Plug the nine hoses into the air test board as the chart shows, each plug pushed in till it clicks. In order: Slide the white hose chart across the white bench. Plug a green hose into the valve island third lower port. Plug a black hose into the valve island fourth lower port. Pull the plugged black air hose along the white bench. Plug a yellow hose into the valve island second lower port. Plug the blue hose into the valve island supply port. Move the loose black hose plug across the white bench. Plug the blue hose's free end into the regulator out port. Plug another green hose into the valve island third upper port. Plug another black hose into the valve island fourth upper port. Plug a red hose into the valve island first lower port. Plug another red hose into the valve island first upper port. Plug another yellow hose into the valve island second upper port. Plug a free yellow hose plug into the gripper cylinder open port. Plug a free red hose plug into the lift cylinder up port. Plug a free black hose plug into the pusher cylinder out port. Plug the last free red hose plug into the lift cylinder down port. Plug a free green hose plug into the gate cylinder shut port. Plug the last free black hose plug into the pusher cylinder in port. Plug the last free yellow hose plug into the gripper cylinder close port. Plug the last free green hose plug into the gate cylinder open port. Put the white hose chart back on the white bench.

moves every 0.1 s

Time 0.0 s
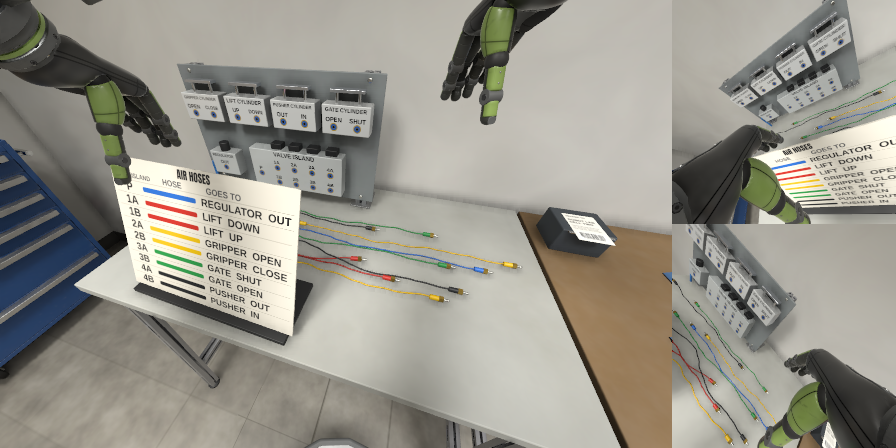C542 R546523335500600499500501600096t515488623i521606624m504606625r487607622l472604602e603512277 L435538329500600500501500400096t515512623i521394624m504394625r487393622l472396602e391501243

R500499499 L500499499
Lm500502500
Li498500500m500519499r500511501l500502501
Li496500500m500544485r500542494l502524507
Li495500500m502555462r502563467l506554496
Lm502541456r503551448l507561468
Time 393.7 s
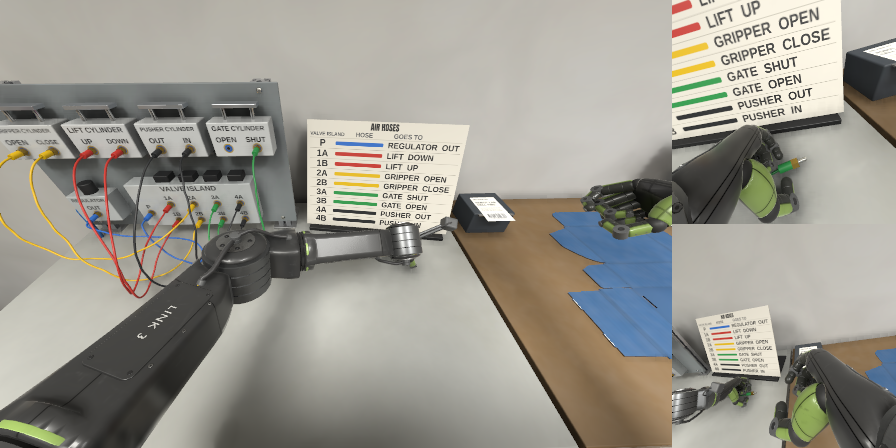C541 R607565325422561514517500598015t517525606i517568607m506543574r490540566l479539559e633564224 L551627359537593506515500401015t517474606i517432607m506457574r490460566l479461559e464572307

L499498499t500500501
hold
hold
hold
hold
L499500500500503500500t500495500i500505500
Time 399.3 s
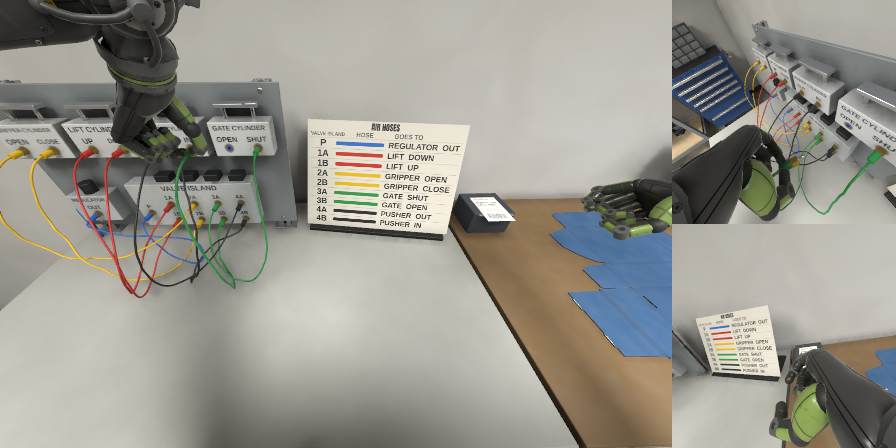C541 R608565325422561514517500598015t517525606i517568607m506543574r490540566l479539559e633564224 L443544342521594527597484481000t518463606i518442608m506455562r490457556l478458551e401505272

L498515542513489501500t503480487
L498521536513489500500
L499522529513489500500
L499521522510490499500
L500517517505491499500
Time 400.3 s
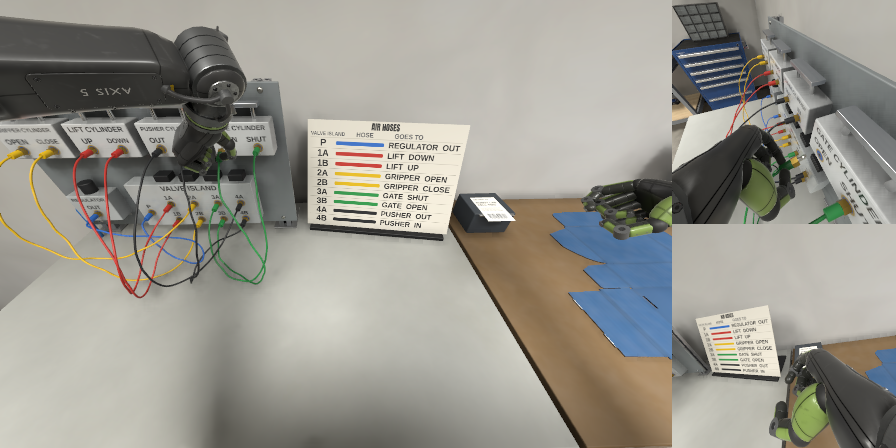C542 R608565325422561514517500599015t517525606i517568607m506543574r490540566l479539559e633564224 L443557363512586550599486501000t518463606i518442607m506454561r490456555l478457550e410510284

hold
hold
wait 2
L499502501
L499505505
L500507507
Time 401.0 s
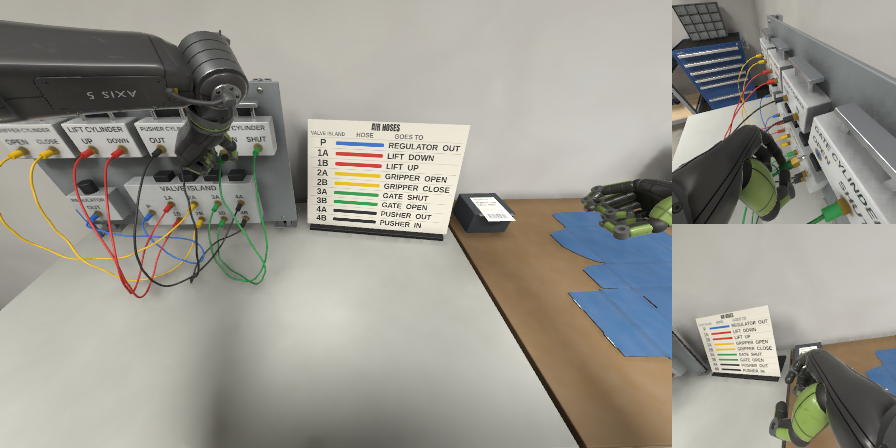C541 R608565325422561514517500598015t517525606i517568607m506543574r490540566l479539559e633564224 L443558364512586550599486501000t518463606i518442607m506455562r490456555l477457551e410510285

L500507508
L499504508
L498500507
L499498505
L499499505
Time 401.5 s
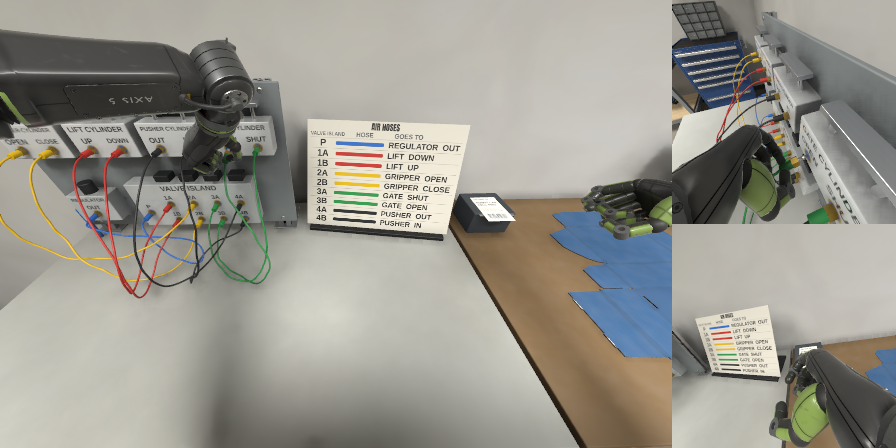C542 R608565325422561514517500598015t517525606i517568607m506543574r490540566l479539559e633564224 L443560368512586550599486501000t518463606i518442607m506455562r490456555l477457551e412512288

L499499504
L498497502
L498494502t502489495i503512492r500501501l501501500
L497492502t502487493i503514490
L498494503t503485492i504516489
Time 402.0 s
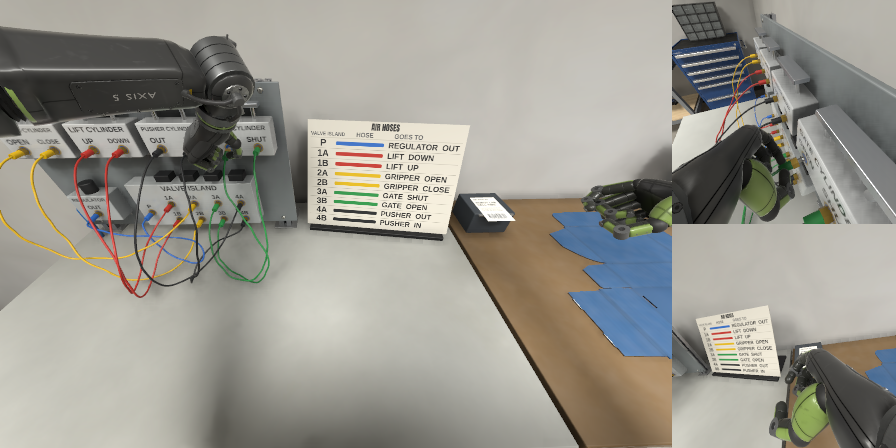C541 R608565325422561514517500598015t517525606i517568607m506543574r490540566l479539559e633564224 L443559370511586550599486501000t517463606i518442607m506455562r490457556l478458551e413512289

L498496504t503482490i504518487
Lt504480488i505520485
Lt504479487i505520484
hold
hold
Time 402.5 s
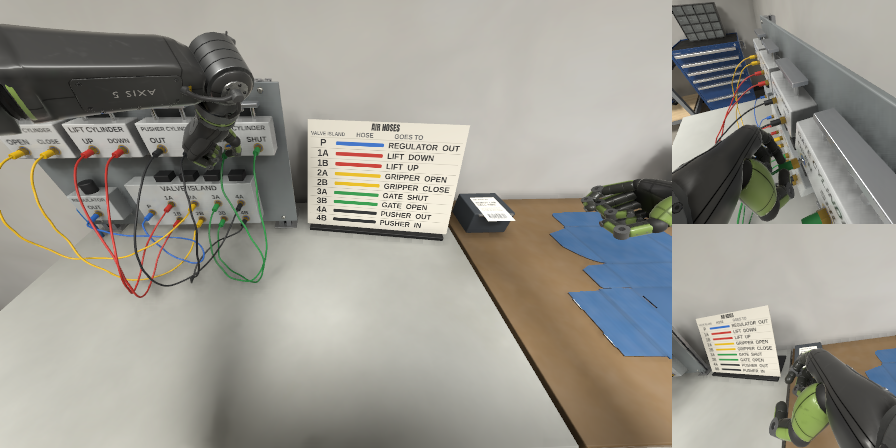C541 R608565325422561514517500598015t517525606i517568607m506543574r490540566l479539559e633564224 L443558370512586550599486501000t517463606i518442607m506455562r490457556l478458551e413512289

hold
hold
L500498503
L501497506
L501497509
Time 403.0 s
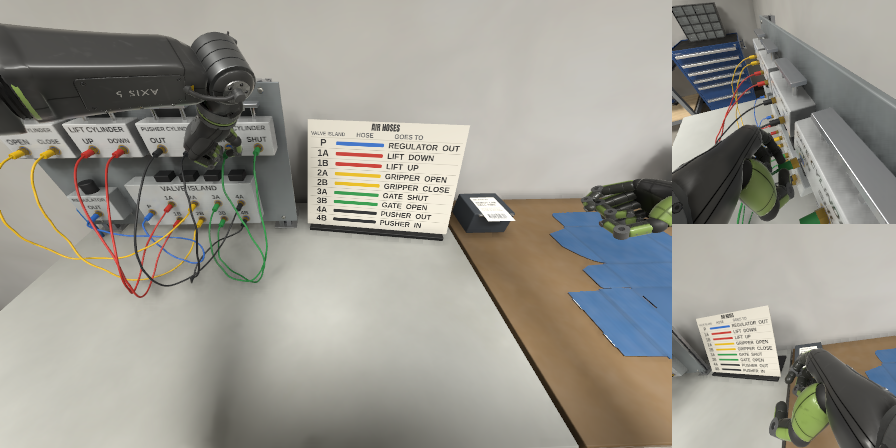C541 R608565325422561514517500599015t517525606i517568607m506543574r490540566l479539559e633564225 L443558371511586549599486501000t517463606i518442607m506455562r490457556l478458551e414512290

L502497512
L503498513
L503498513t505480487i505521486
L502498512
hold
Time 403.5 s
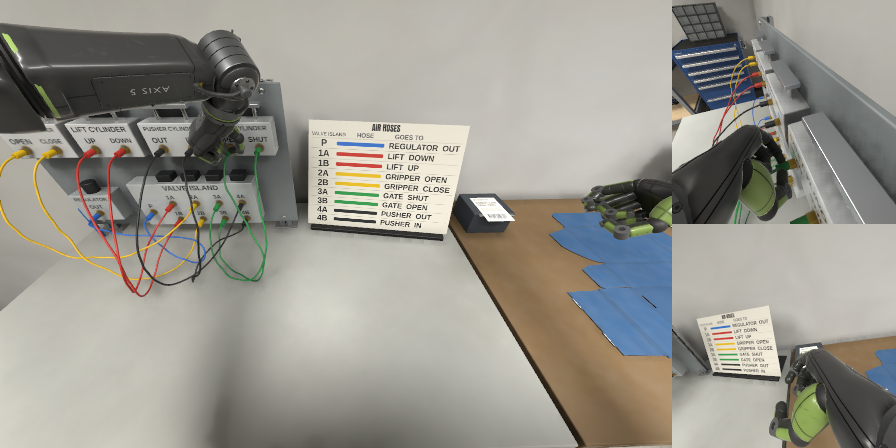C541 R608565325422561514517500598015t517525606i517568607m506543574r490540566l479539559e634564225 L444558374511586549599486502000t515462605i518441608m506455562r490457556l478458551e417513292

hold
L501500504
L500500502
L500500499
L499500497
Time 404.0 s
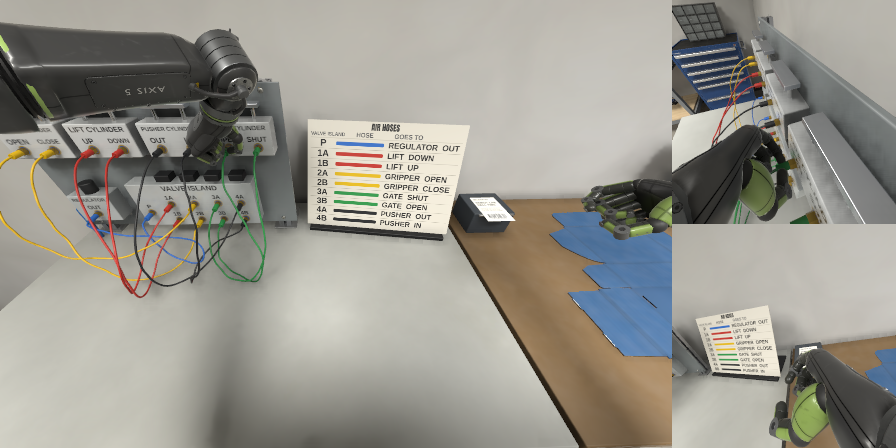C541 R608565325422561514517500598015t517525606i517568607m506543574r490540566l479539559e634564224 L443558373511586550599486502000t515462605i518441608m506455562r490457556l478458551e415512290

L499500497
hold
Lt504482488i504519486
Lt504480486i505521485
Lt503484490i503517489
Lt501494497i501506497
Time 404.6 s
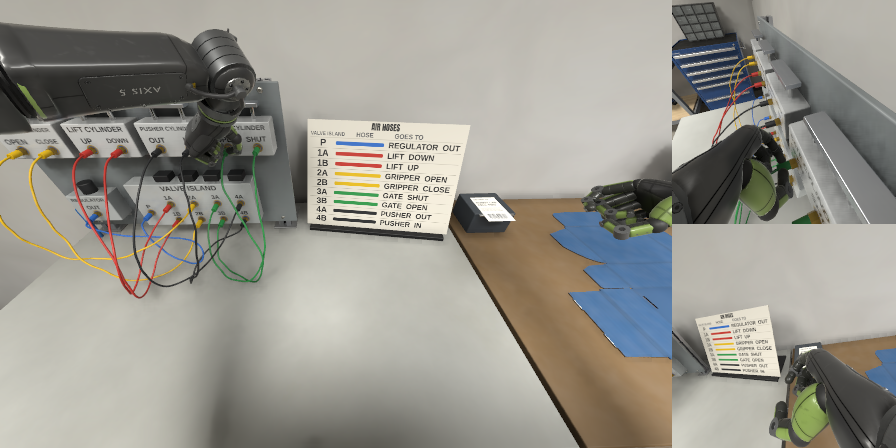C542 R608565324422561514517500598015t517525606i517568607m506543574r490540566l479539559e633564224 L443558372512586550599486501000t516462605i519441608m506455562r490457556l478458551e415512289

Lt500501500i500499500
Lt500503500i499497500
Lt500506500i499495500
Lt500511502i498491499m500501505r500501502l500501504
Lt500510502m500502507r500502506l500501503
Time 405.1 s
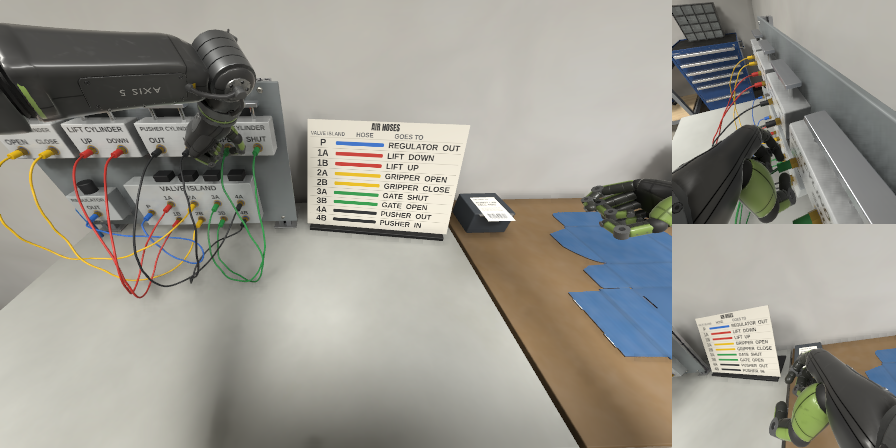C542 R608565325422561514517500598015t517525606i517568607m506543574r490540566l479539559e633564224 L443558372512586550599486501011t516470606i517433608m506456565r490458557l478459553e414512289

Li499496499m500501509r500501504l501502506
Lt501502500m500500506r500501503l500500503
Li500501500m500500504r500500502l500500503
R499498500 Lm500500502l500500502
R500494506499501498500 L499496498m500500502r500500502
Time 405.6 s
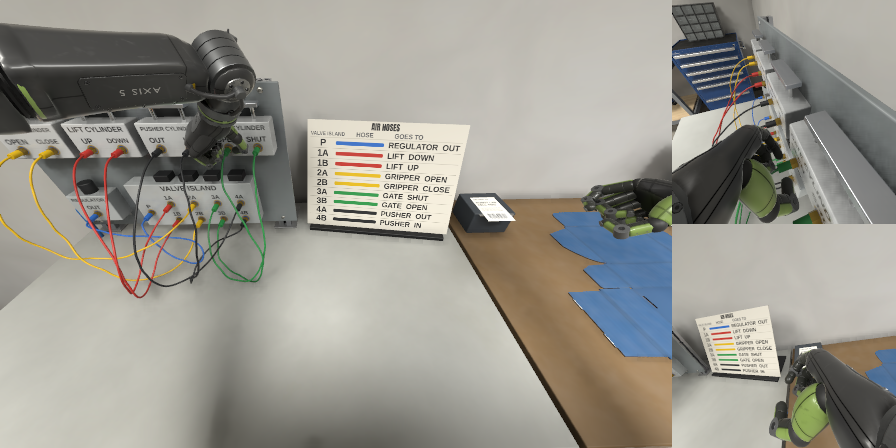C542 R608565325422562514517500598015t517525606i517568607m506543574r490540566l479539559e633564224 L443558372512586550599486501015t517474607i517432608m506457573r490459562l478460558e414512289

R502489514497502494500 L498491495r500500502
R505481527494503490500 L497485488r500500502l501500501
R508475538492503487500 L496481478500501500500r500500502
R509469547490504484500 L492480467501502500500
R509467550489505482500 L486484458501503500500r500501501l500501501
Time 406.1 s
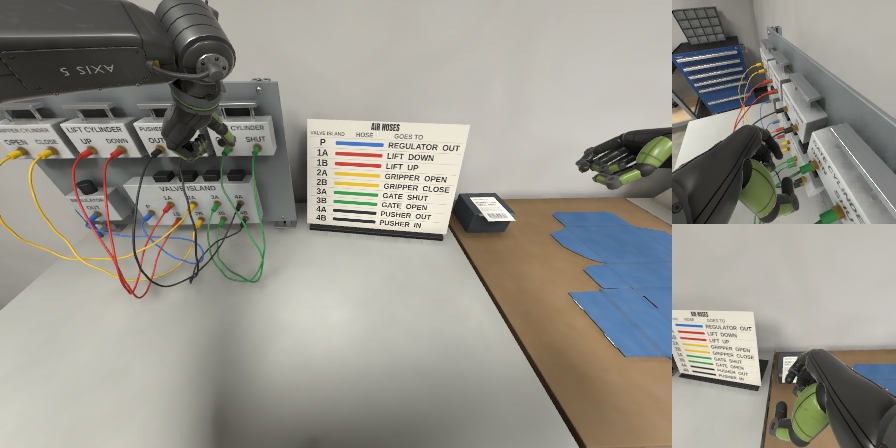C542 R613554344439579507524510597015t517525606i517568607m506543574r490540566l479539559e632549245 L441549361512585551599486499015t517474607i517432608m506457574r490459565l479460559e409508283

R509467545489506481500e473450562 L476494453501504500500r500501501
R511469535488506482500e465451553 L468504452501504500500
R513472511488506482500e471462535 L461511453501503501500
R516476487488506482500e482473513 L458516454500503501500
R519480465488506482500 L458517454500504500500
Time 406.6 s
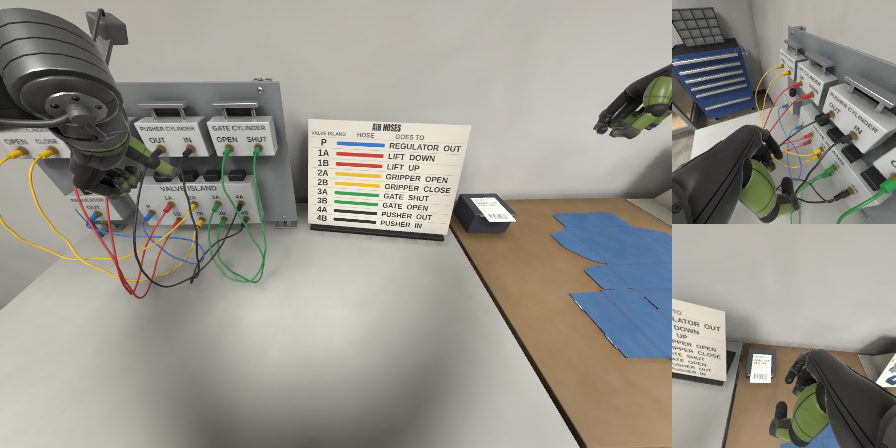C542 R623541351468594492539521590015t517525606i517568607m506543574r490540566l479539559e619527267 L422554336516584551599487491015t517474607i517432608m506457574r490460566l478461560e386515262

R520484451488505483500 L460516456500504500500
R518488451489504485500 L464515461500503501500
R514491461490504488500 L471512470500502501500
R508495478493502493500 L484507484500501500500
hold
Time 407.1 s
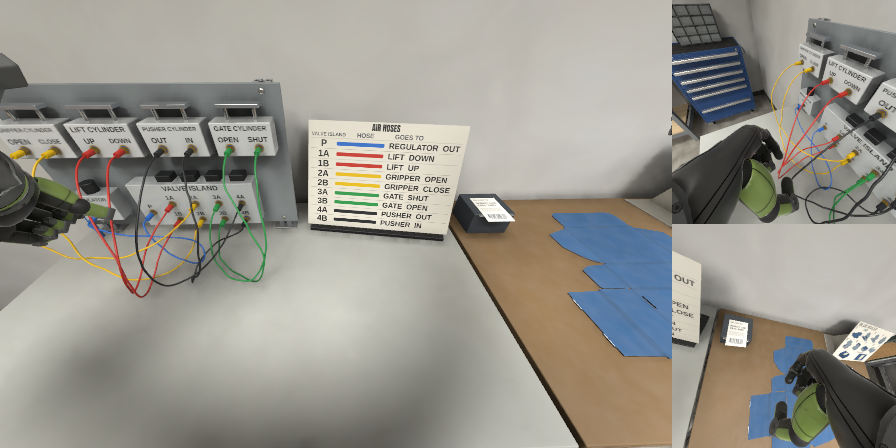C541 R631536332487597478550525583015t517525606i517568607m506543574r490540566l479539559e622524260 L408560321518584552598487486015t517474607i517432608m506457574r490460566l478461560e370536245

L500500501
hold
hold
L499499498
Rt501500502i500501503m500500501
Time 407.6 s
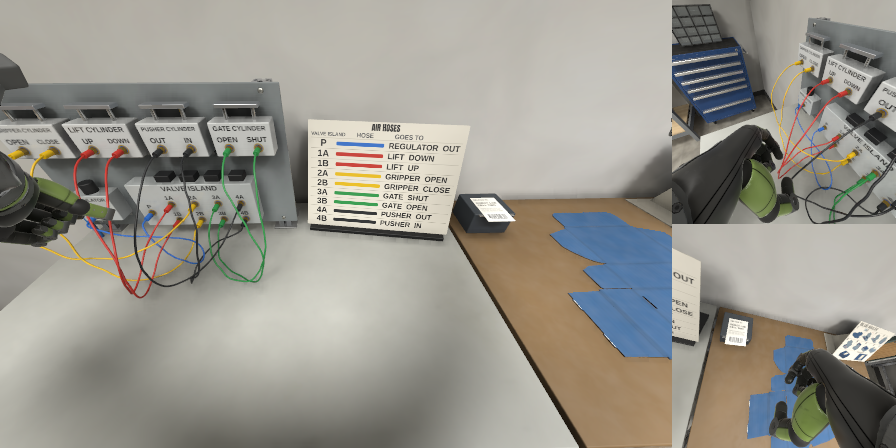C541 R631536332487597478549526583015t517525606i517568607m506543574r490540566l479539559e622524260 L408560321518584551598487487015t517474607i517432608m506457574r490460566l478461560e370536244

Rt501494509i499509511m500501512r500499505l500500501
Rt501481517i499522517m499510532r499501525l501498514
Rt499470516i502530514m498538547r497527550l499510538
Rt498470508i504524506m498559537r498561549l494542547
Ri504514499m499552517r499560528l492562529
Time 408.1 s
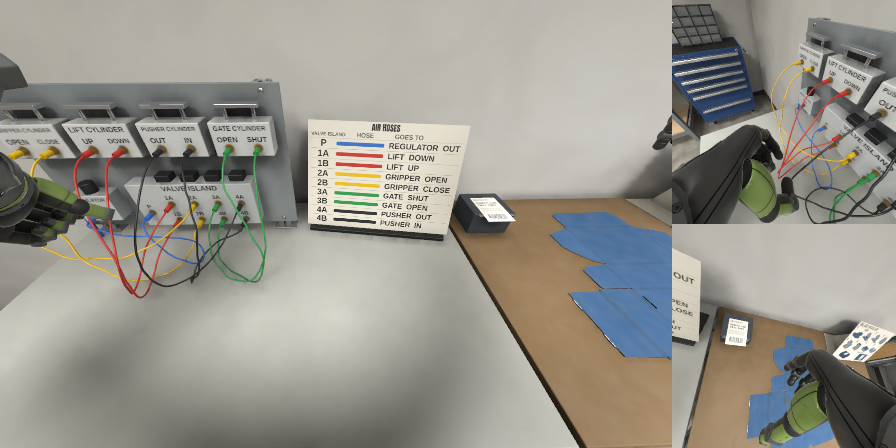C542 R630536332487597478549526583087t516493625i519602625m504588626r487579623l475562607e622524260 L408560321518584551598487487015t517474607i517432608m506457574r490460566l478461560e370537244

Rt499491498i503506498m500528502r500535506l494551506
Rt499497499m500510499r500515498l499525494
Rr500508499l500510495
Rl500506497 B500500503
Rl500503499 B501501512
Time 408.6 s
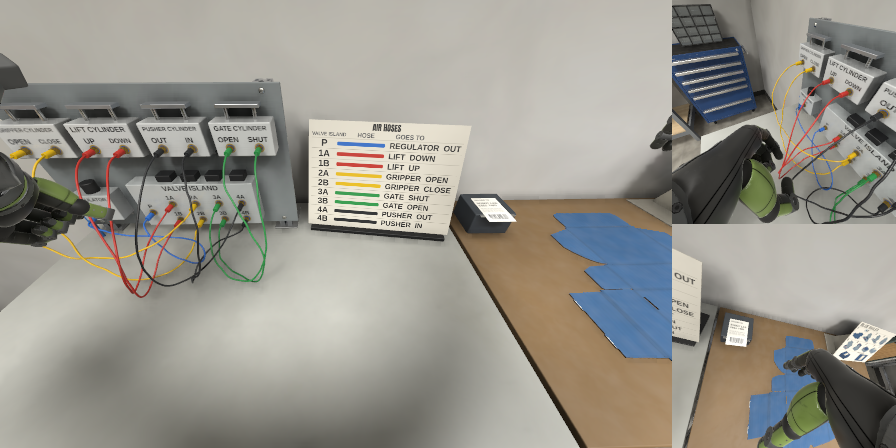C541 R631536332487597478549526583096t515488623i521602625m504606625r488606622l472604603e622524259 L408560321518584551598487487015t517474607i517432608m506457574r490460566l478461560e370537245

Rl500502499 B501502525
B501503538
B502503549
B503504558
B503505565
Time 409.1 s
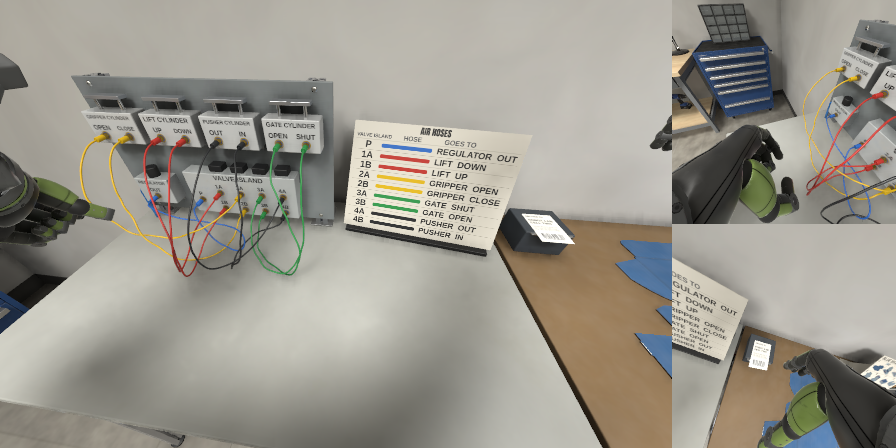C541 R630536332487597478549526583096t515488623i521602625m504606625r488606622l472605602e623524256 L408560321518584551598487487015t517474607i517432608m506457574r490460566l478461560e370537247

B503505571
B503505574
B503505575
B503505573
B503505569
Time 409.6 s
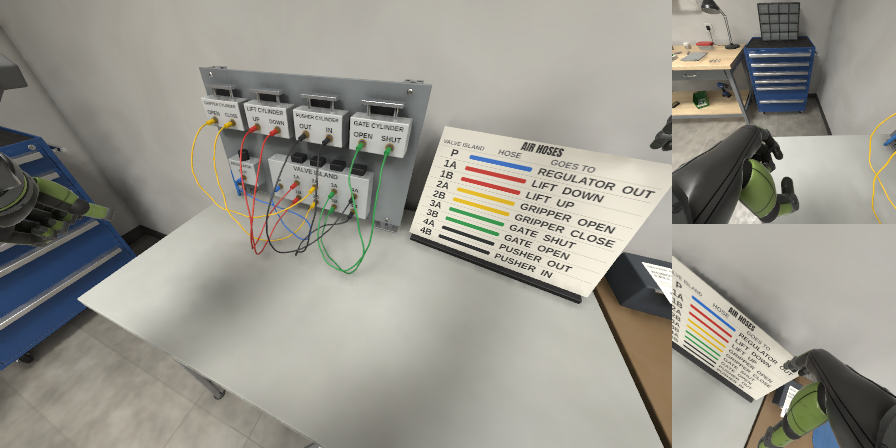C542 R630536332487597477549526583096t515488623i521602625m504606625r488606622l472605602e623524256 L408560321518584551598487487015t517474607i517432608m506457574r490460566l478461560e371537247

B503505562
B502504553
B502503543
B501502532
B501501519
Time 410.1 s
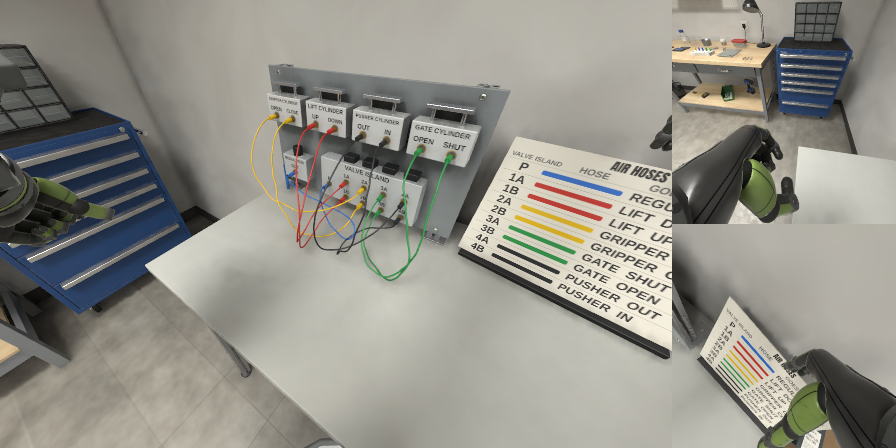C542 R631536332487597477549526583096t515488623i521602625m504606625r488606622l472605602e622524259 L408560321518584551598487487015t517474607i517432608m506457574r490460566l478461560e370537245

hold
hold
hold
hold
hold
R501500501t500502501i500501500m500497501r500498500l500498501
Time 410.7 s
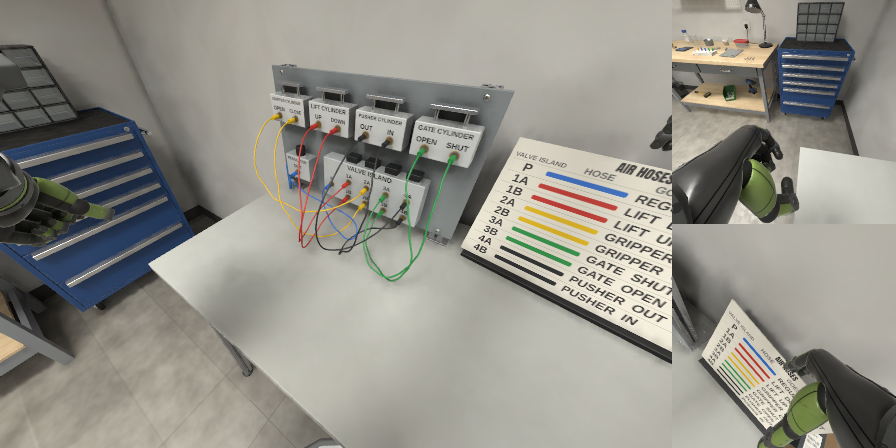C541 R630536332487597478549526583096t515488623i521602625m504606625r488606622l472605602e622524260 L408560321518584551598487487015t517474607i517432608m506457574r490460566l478461560e370537244

R503501503t500511501i500491500m500487500r500488500l501491505
R504502506t500512501
R506502507t500513501i500490500m500489500r500489500l500493503
R507502508i500491499m500488500r500489500l500489503
R506503508i500490500m500488500r500489500l500488502
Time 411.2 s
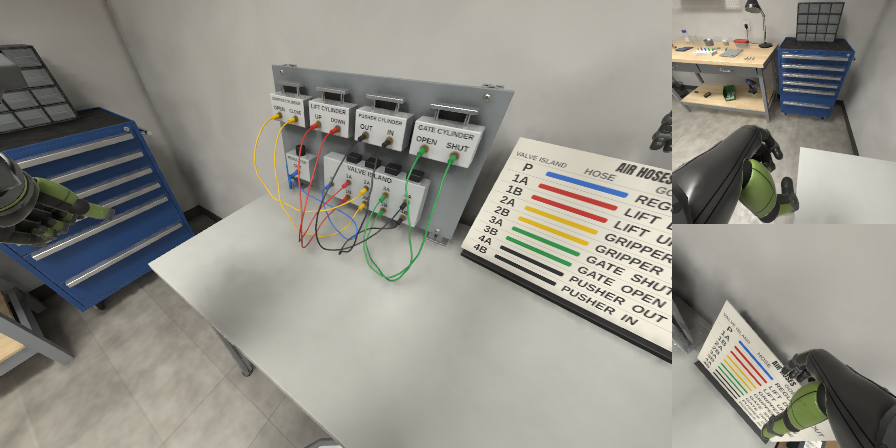C542 R633538336487597477549526583071t515504626i521589626m504590625r488591622l473591608e620524262 L408560321518584551598487487015t517474607i517432608m506457574r490460566l478461560e370537244

R506503508t500502498i500490500m500488500r500489500l500488501
R507502507t500507499i500488500m500488500r500489500
R506502508t500510500i500489500m500493500r500489500l500493499
R506502508t500511500i500495500m500495500r500495500l500497500
R506503507t500511500i500497500m500497500r500496500l500496500
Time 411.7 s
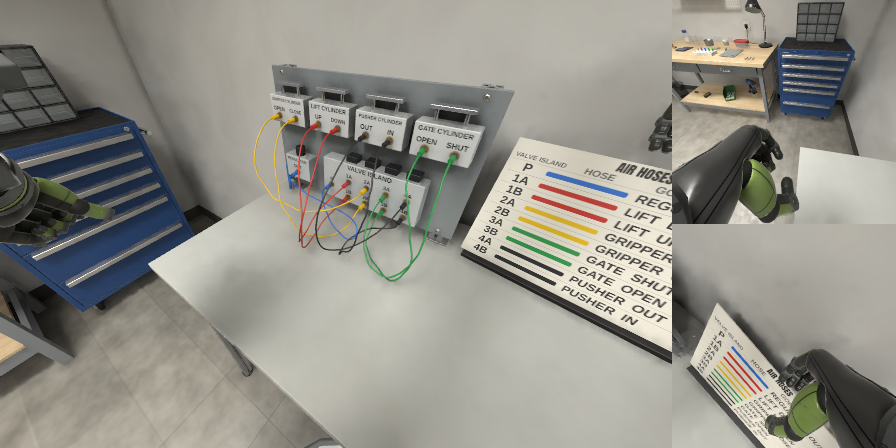C542 R637540341487597477549526583046t515513625i521573626m504575625r488574622l473576609e618523267 L408560321518584551598487487015t517474607i517432608m506457574r490460566l478461560e370537244

R506503508t500503500i500496500
R506502508500499500500t501516497i500489498m500494499
R506503507t500504499i500498499m500499499
R506503507t500501500i500504500m500501500
R506505506
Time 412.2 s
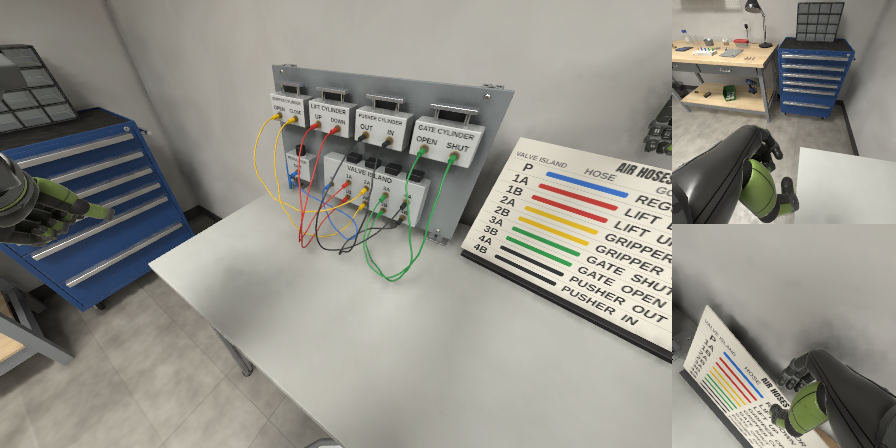C542 R641542345487596477548527583031t515524623i521569625m504571625r488573622l473574609e614523272 L408560321518584551598487487015t517474607i517432608m506457574r490460566l478461560e370537244

R503508503i500503501
R500513499
R499515497
R499515496
R499515497
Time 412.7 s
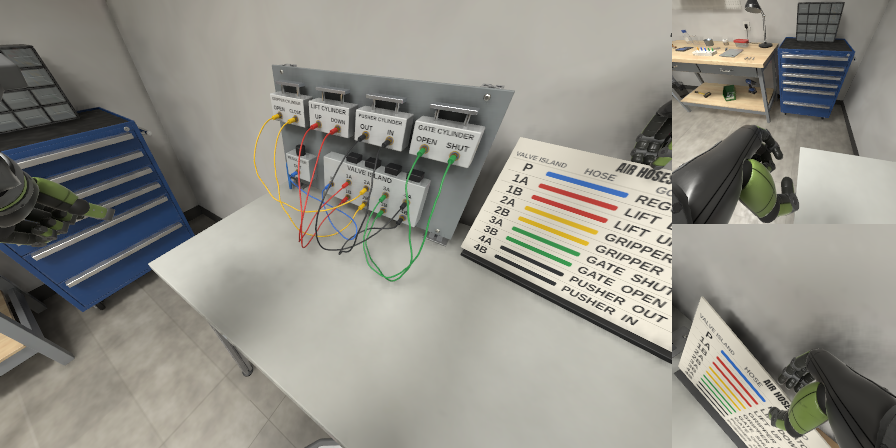C542 R641549346487596477548526583036t515521624i521572626m504572625r488573622l473574609e618527270 L408560321518584551598487487015t517474607i517432608m506457574r490460566l478461560e370537244

R498516498
R498515498
R498512497
R499506497
hold
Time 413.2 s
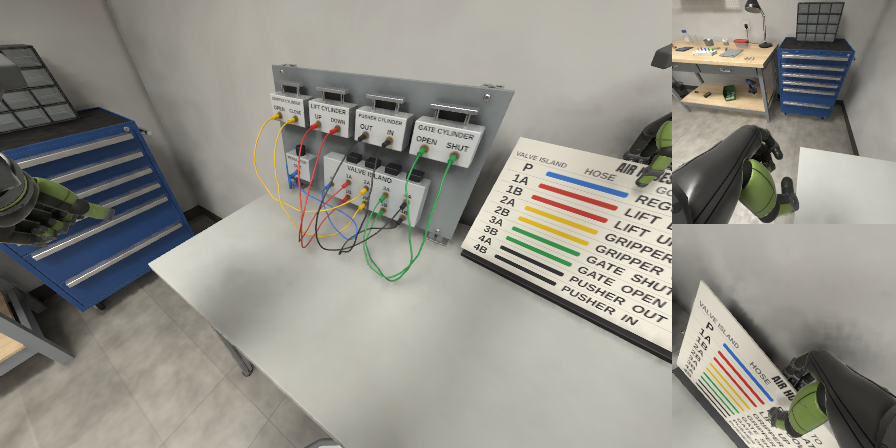C542 R641557345487596477549526583036t515521624i521572626m504572625r488573622l473574609e622531266 L408560321518584551598487487015t517474607i517432608m506457574r490460566l478461560e370537244

hold
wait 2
Rt500505500i500494500m500495500r500494500l500496500
hold
Ri500494500m500495500r500494500l500496500
Rt500504500i500493500m500495500r500494500l500495500
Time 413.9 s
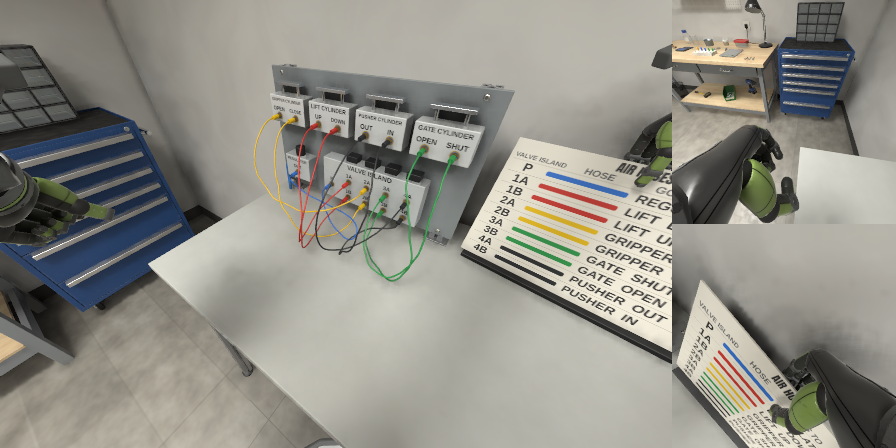C542 R641557345487596477548526583026t515526624i521566626m504567625r488567622l473570609e622531266 L408560321518584551598487487015t517474607i517432608m506457574r490460566l478461560e370537244

Rt500504500i500494500m500495500r500494500l500495500
Ri500493499m500495500r500494499l500495500
Rt500504500i500493499m500495500r500494499l500494500
Rt500504500i500498500m500495500r500494500l500495500
Rt500504500m500495500l500494500
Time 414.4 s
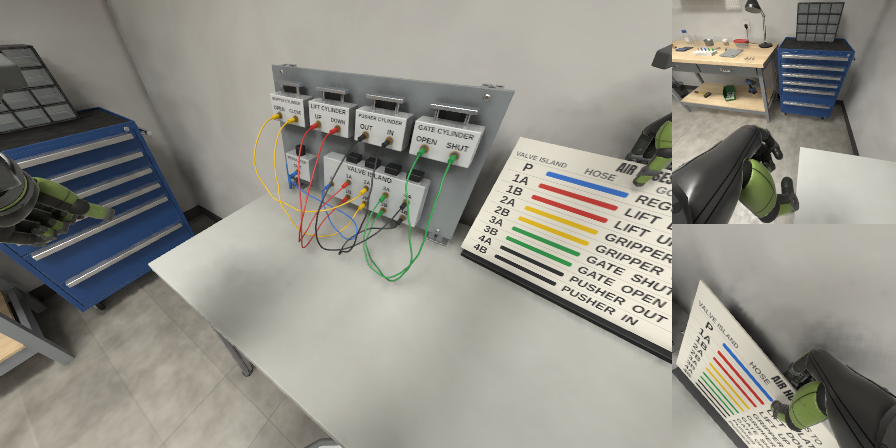C542 R641557345487596477549526583013t516531624i521559626m504560625r488558621l472562609e621531266 L408560321518584551598487487015t517474607i517432608m506457574r490460566l478461560e369536244

Rt499504500m500495500r500495500l500494500
Rt499504500m500495500r500495500l500494500
Rt500504500m500495500l500494500
Rt500505500i500499499m500500499
Rt500505500m500501499
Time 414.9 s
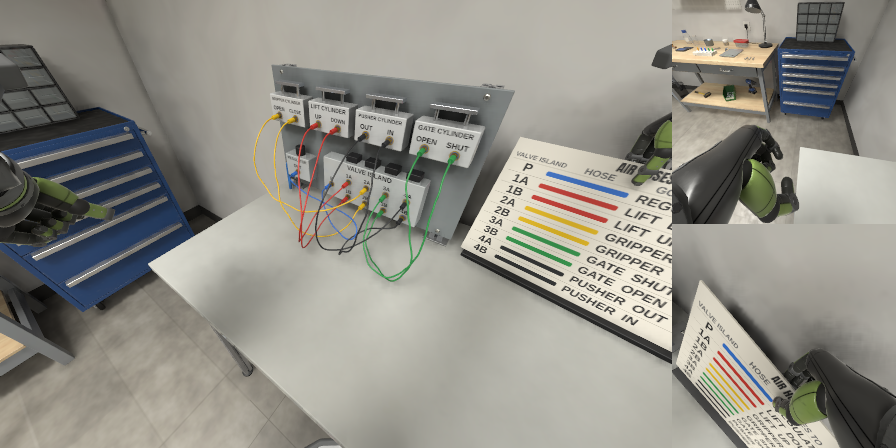C542 R641557345487596477548526583005t515537624i521559626m504555626r488552622l472553610e621531266 L408560321518584551598487487015t517474607i517432608m506457574r490460566l478461560e369536244

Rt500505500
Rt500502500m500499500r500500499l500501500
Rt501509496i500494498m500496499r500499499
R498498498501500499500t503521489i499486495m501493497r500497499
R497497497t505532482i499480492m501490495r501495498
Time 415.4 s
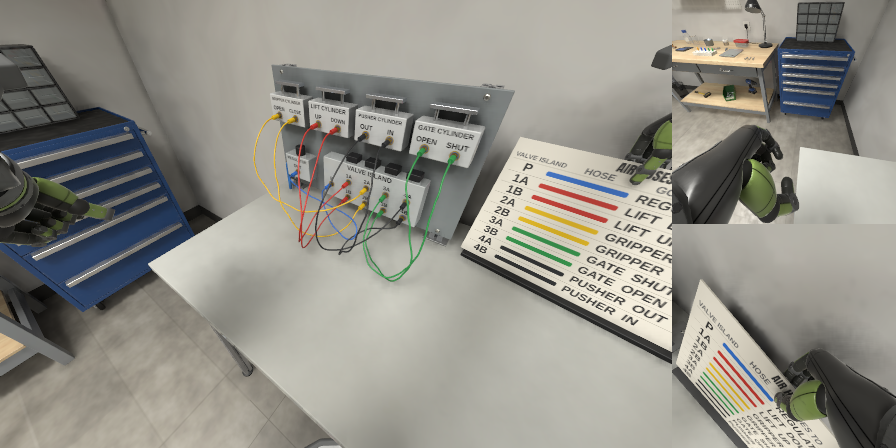C542 R641557345487597478549526584000t516544623i521559625m504555625r488552622l472554610e622531266 L408560321518584551598487487015t517474607i517432608m506457574r490460566l478461560e369537244

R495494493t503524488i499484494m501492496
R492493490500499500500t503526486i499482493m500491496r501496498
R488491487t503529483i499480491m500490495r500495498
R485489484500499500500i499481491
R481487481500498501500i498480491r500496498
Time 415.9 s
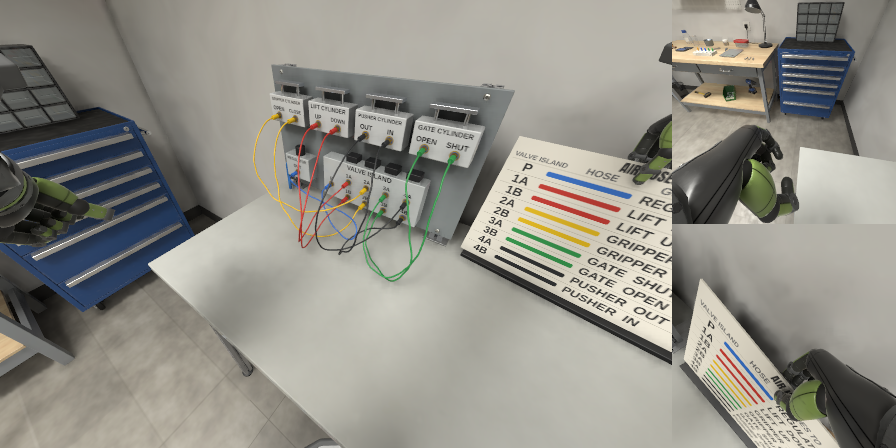C542 R636554340488597478547525584000t518545622i523558625m503554625r487551621l472554610e624532261 L408560321518584551598487487015t517474607i517432608m506457574r490460566l478461560e369537244

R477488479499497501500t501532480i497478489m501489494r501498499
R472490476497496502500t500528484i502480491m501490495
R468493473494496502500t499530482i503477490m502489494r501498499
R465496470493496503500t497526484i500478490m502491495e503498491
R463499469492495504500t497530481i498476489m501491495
